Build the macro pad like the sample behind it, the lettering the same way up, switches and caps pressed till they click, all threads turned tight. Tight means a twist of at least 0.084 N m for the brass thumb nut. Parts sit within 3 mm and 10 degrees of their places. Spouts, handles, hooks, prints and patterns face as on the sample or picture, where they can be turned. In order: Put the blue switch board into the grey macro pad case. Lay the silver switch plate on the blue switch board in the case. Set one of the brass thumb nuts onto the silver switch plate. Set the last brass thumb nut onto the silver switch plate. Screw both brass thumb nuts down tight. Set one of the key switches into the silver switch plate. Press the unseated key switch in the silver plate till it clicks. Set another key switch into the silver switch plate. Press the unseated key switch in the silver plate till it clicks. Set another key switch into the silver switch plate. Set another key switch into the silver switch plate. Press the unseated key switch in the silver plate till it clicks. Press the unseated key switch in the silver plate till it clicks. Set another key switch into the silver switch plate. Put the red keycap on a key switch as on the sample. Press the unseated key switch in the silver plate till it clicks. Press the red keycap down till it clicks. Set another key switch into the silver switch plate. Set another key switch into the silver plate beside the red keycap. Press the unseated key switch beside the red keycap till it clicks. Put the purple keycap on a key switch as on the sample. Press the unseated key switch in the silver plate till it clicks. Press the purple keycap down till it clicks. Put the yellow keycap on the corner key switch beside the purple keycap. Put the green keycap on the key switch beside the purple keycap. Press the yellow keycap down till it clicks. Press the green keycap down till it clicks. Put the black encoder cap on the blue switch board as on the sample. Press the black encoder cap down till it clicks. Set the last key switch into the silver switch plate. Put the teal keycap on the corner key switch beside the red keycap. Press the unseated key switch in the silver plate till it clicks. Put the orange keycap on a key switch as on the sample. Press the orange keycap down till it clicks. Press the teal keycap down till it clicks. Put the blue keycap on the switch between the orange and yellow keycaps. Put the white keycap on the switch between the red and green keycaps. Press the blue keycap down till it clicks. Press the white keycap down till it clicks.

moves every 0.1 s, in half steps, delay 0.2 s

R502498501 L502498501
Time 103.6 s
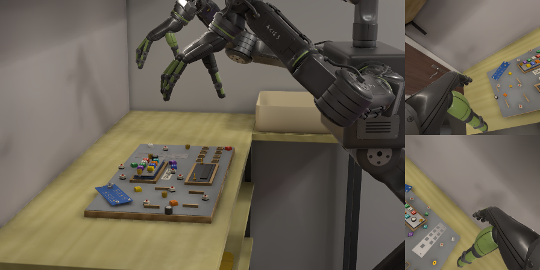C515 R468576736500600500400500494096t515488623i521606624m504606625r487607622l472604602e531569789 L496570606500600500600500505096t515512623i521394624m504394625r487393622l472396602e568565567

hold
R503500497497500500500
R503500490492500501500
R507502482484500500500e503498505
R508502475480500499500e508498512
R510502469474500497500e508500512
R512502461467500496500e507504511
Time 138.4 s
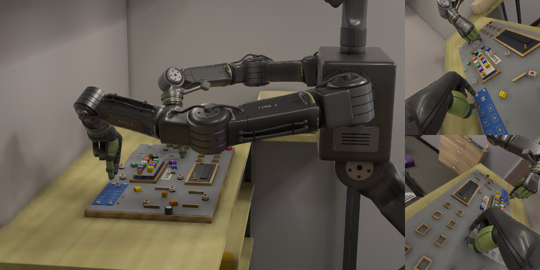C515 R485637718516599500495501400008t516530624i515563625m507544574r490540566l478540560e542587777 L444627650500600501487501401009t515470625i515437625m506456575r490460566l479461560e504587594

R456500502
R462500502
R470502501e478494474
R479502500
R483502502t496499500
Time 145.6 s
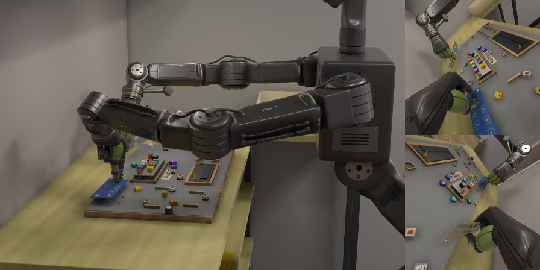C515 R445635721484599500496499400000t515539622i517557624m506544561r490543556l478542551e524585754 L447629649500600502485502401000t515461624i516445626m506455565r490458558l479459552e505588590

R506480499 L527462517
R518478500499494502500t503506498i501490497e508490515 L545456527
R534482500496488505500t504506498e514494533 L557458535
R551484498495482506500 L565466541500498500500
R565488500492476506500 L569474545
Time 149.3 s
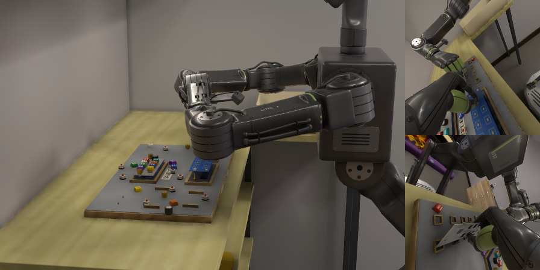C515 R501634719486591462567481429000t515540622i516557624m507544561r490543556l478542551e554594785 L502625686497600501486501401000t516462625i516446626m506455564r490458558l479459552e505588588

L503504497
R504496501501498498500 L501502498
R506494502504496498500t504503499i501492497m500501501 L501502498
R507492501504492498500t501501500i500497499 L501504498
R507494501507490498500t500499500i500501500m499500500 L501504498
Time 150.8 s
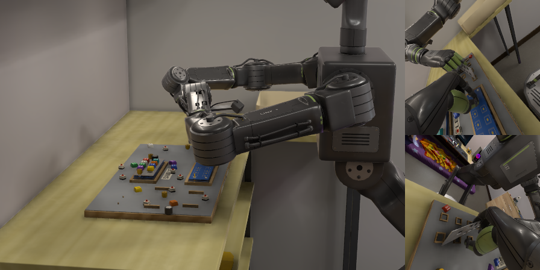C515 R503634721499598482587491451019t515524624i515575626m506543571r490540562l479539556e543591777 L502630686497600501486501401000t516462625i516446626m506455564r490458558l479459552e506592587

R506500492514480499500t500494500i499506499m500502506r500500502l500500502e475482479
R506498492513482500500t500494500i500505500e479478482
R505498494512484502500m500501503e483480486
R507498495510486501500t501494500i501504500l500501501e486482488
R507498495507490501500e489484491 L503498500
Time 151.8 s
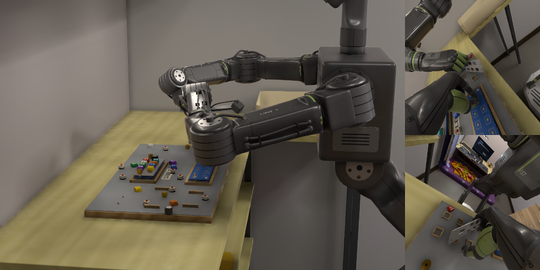C515 R505634720501600500597499474042t515510624i515589625m506544578r490540566l478539559e534583770 L502630686497600501486501401000t516462625i516446626m506455564r490458558l479459552e506592587

R503464500i500498500e496466499
R501458498 Lt501489496i501508497r499500499
R501468498 Lt501491497i501507498
R501482498m500500501 L501500498
R501490498
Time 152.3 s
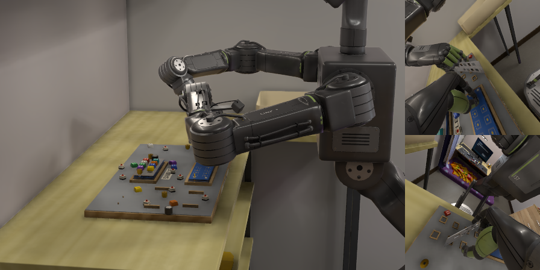C515 R505626720501600500597499474039t515510624i515584625m506543574r490540566l478539559e534575770 L502631686497600501486501401000t516461625i516446626m506455564r490458557l479459552e506592587

hold
hold
R503500500 L501498498t501493498i501506498
R506504502500500503500 Lt500498499i500502499
R509506505502500504500 L501496498t500501500i500499500
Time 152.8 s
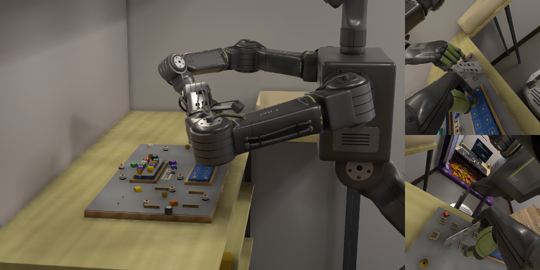C515 R505624720501600500597499474039t515510624i515584625m506543575r490540566l478539559e534575770 L502630686497600501486501401000t516461625i516445626m506455564r490458557l478459552e506592587

R512506505502500507500 Lt500503500i500497500
R513508506504500508500 L503494500t500505500i499495500
R515508507502500510500 L503490500t500510499i499489499m500500502r500501504l500501502
R516510506502500510500 L501484498t500507500i499492500m500503505l501503503
R515512507502500510500 L500478497m500501504l501502504
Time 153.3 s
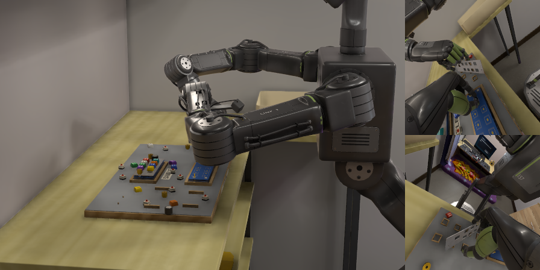C515 R507627721496600502596505474039t515510624i515584625m506543575r490540566l478539559e537575773 L502630686497600501487501401002t515466625i516442626m506455564r490458557l478459552e506591587

R513514506504500511500 L494476482500492500500r500500502
R513514506504500511500 L484478463498480499500m500500502r500500502
R512512502502500510500 L473482441498470499500m500500502r500500502l500500502
R510512501502500510500 L465484424500460500500m500500502r500500502e528484429
R508512499502500507500 L459486411500454500500m500500502r500500502l500500502e537482419
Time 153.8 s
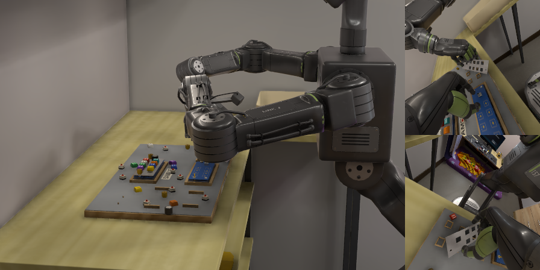C515 R510631724485599505596515475039t515510624i515584625m506543575r490540566l478539559e541576778 L500625680498600500497500400011t515472625i515434626m507457570r490459562l479461557e507589584

R507510501 L458488407500452500500m500500502r500500502e541482422
R507504504 L456490406500450497500i500501500m500500502l501500501
R508500506 L455490405500448497500m500500502r500501501
R508498506 L455492405498448499500r500501501
R509498505 L455494407498450499500m499499502
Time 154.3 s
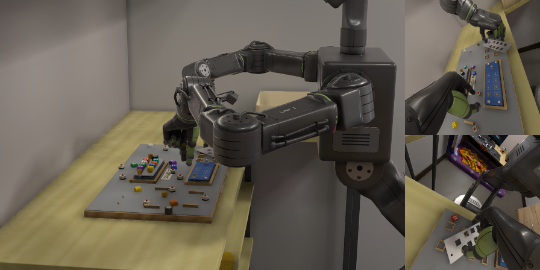C515 R512634724482598506595519475039t515510624i515584625m506543575r490540566l478539559e543577780 L488622656499600500541500409011t515472625i515435626m507457572r490459565l479461559e517584563

R509494505 L460496414500454500500
R506490505 L465496426500460500500
R503480503499500494500 L477496447500472500500
R500468500496500486500e491484492 L486498467499482502500e512498492
R497458500494500479500 L493500484497490500500e505492494
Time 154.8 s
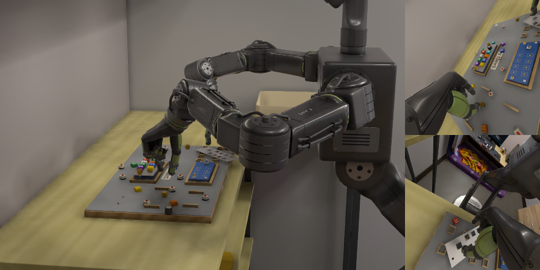C515 R514632726482598506595519475039t515510624i515584625m506543575r490540566l478539559e545577781 L477620633500600500575500434011t515472625i515435626m506456574r490460566l479461559e529583550

R496458502494500476500 L498502496e499496502
R499468502494500482500
R500478500496500489500
R503492500 L503498500
R503496500500500497500
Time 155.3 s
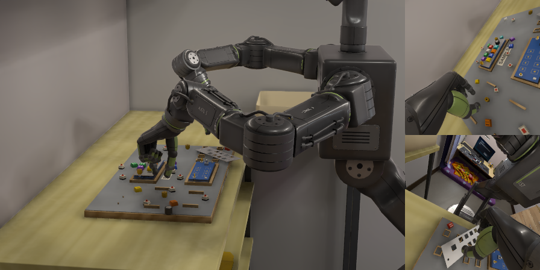C515 R513623726499600501597501474039t515510624i515584625m506543575r490540566l478539559e542573778 L475621630500600499579500439011t515472625i515435626m506456575r490460566l479461559e531582549

hold
hold
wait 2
R503500503 L503498503
R502500504
L503498503
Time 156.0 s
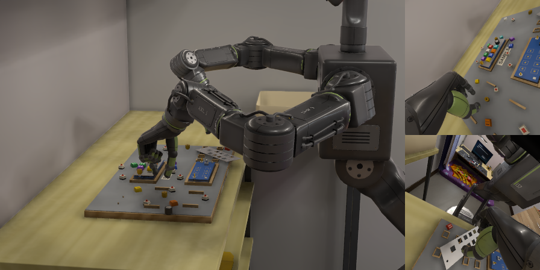C515 R513622725502600500597498474039t515510624i515584625m506543575r490540566l478539559e541573778 L475621630500600499579500439011t515472625i515435626m506456575r490460566l479461559e531582548

hold
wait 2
Lt500501500i500498500
Lt499509502i500488502m500500511
Lt499524502i501475502m499489532
Lt500534499i504469499m498461546
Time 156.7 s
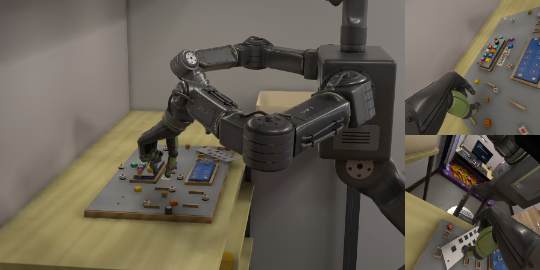C515 R513623726502600500597499474039t515510624i515584625m506543575r490540566l478539559e542573778 L475621630500600499579500439012t515472625i515434626m506456575r490460566l479461559e531582549

Lt501531497i507474497m500441537
Li507483496m501455517
Lm502474502
Lm501490499
Li501497499
